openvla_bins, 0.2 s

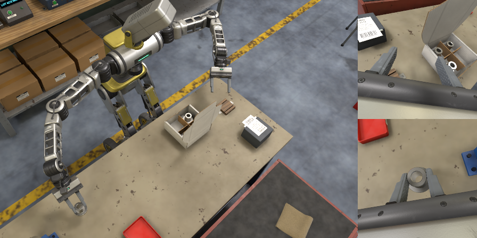R -423 371 1330, 37 85 37, -74 51 -43, 35. L 219 -151 1658, -2 99 -13, -100 -3 -7, 78. Base. Camera 1429, 8 -57 -82

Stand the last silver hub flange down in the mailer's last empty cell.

136 115 125 128 128 128 57 128 128 128 128 128 128 181 128 128 128
